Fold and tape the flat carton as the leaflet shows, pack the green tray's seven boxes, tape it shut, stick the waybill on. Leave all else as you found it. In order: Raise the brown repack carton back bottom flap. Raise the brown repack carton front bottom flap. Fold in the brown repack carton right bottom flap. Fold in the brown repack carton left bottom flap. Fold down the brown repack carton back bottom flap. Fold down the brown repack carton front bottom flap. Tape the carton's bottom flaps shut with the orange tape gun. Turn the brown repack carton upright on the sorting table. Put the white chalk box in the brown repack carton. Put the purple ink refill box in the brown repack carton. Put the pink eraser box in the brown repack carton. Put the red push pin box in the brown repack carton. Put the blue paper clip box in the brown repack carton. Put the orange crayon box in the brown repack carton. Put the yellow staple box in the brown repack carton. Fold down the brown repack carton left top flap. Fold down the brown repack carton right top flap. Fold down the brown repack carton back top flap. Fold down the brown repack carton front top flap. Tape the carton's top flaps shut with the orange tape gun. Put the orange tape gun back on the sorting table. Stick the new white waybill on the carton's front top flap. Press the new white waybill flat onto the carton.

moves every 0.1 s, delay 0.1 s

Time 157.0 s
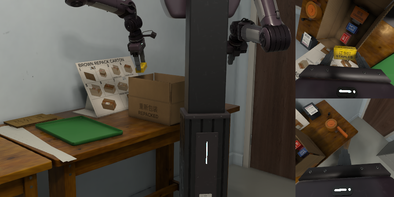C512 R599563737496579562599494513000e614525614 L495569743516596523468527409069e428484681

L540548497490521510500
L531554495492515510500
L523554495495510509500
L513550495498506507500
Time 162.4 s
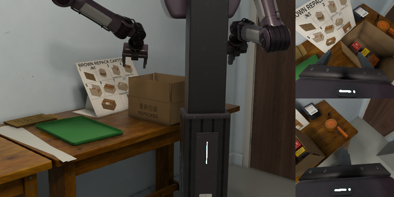C512 R599563737496579562599494513000e613526614 L483565726491575565600509504085e419483650

hold
hold
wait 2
L503499500
hold
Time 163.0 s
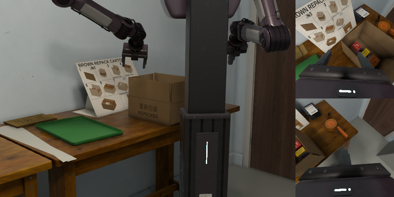C512 R599563737496579562599494513000e613526614 L483565726491575565600509503085e419483650

hold
hold
B500498502
B500493509
B500485519
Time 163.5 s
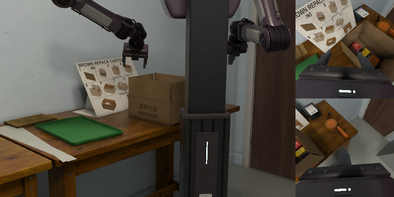C512 R599563737496579562599494513000e614526614 L483565726491575565600509503085e419483650

B501477530
B501470539
R504500500500500500500 B501464548
B502458555
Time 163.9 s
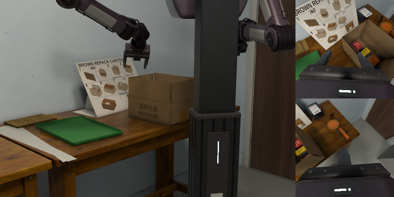C512 R599563742491579561597494522000e624526620 L484565721485575564599509512085e427484640

B503453562
B504449568
R501500500 B504445572
B504443575
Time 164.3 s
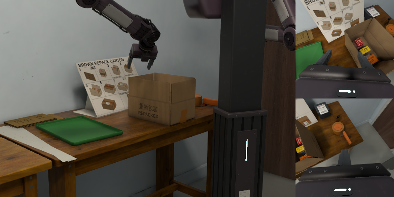C512 R597563753480579559591494540000e646526639 L489565711474575560595509531085e448484620

B504442578
B504441578
B504441577
B504443574
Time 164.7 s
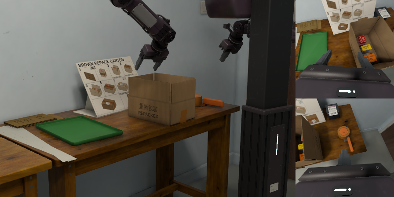C512 R593563766467579552579494560000e667526667 L498565700460575552585509552085e479483602

B504447571
B504450566
B503454560
B502460553
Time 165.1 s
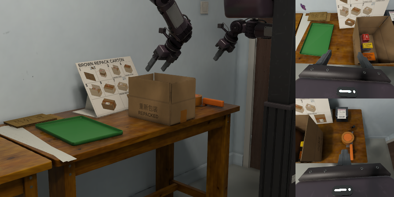C512 R586563778456579543564494576000e680526697 L508564692449575542571509570085e511483592

B501466546
B501472537
B501480527
B500488517
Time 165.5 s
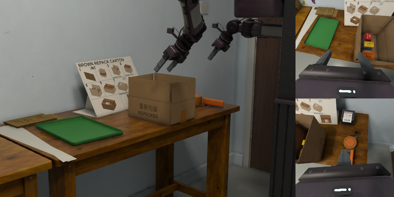C512 R580563784450579536552494585000e685526718 L516564688444575534560509579085e533483590

L499500498 B500495507
hold
hold
hold
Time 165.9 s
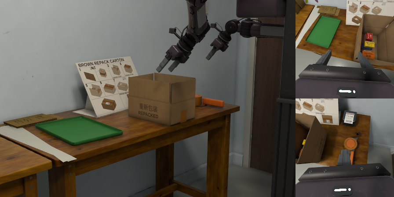C512 R578563785449579535550494587000e686525722 L517565687443575533558509581085e538483589

hold
hold
hold
hold
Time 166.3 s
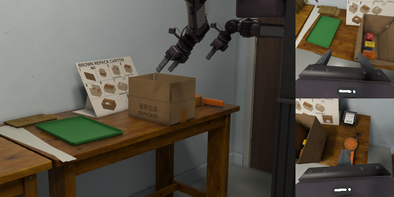C512 R578563785449579535550494586000e686525722 L517565687443575533558509581085e538483589

hold
hold
R501503500e499504500 L501503500e500504500
R501511500e499512500 L502510500e500511500
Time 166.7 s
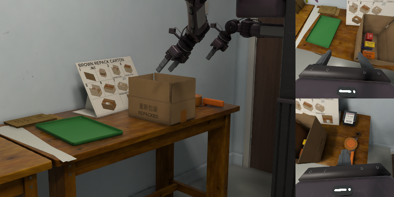C512 R579563785449579535550494586000e686525722 L517565687443575533558509581085e538483589

R501518500e500519501 L502518500e500519500
R501523500e500521501 L501523500e500523501
R501525500e500520501 L501526500e500525502
R502522500e500519500 L501522500e500522501
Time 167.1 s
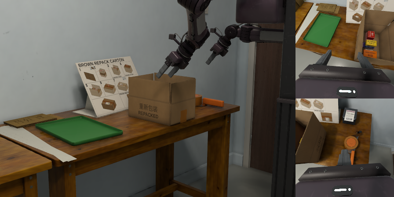C512 R578571785449579535550494587000e686532722 L517572687443575533558509581085e538491589

R502519500e500520500 L502519500e500519500
R501519500e499521500 L502518500e500519500
R501519500e499521500 L502518500e500519500
R501516500e499521500 L501516500e500518499
